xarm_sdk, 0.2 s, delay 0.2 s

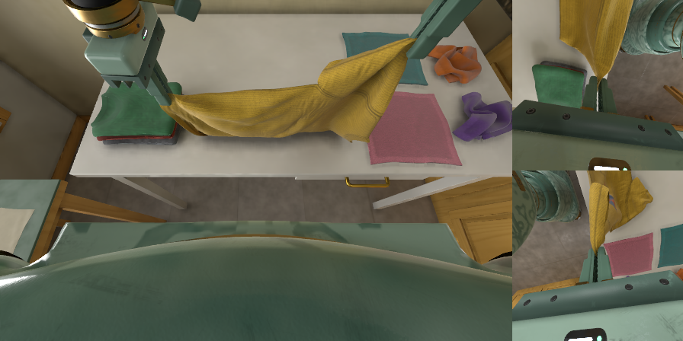R 368 -195 1134, 0 0 -100, 100 -5 0, 3. L 388 162 1026, 1 0 -100, -100 5 -1, 5. Base. Head 0 69. Camera 144 0 1291, 36 0 -93, 0 -100 0
right.set_servo_cartesian([367.9, -195.1, 1134.1, -179.9, 0.0, 87.3])
right.set_gripper_position(25)
left.set_servo_cartesian([388.5, 161.9, 1026.2, -179.3, 0.2, -92.8])
left.set_gripper_position(39)
base.move(0.0, 0.0, 0.0)
head.move(0.1, 68.8)

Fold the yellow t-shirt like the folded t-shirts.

right.set_servo_cartesian([368.4, -195.2, 1134.1, -179.8, -0.1, 87.3])
right.set_gripper_position(0)
left.set_servo_cartesian([388.5, 161.5, 1026.5, -179.7, 0.7, -92.8])
left.set_gripper_position(0)
base.move(-78.7, -8.8, 3.0)
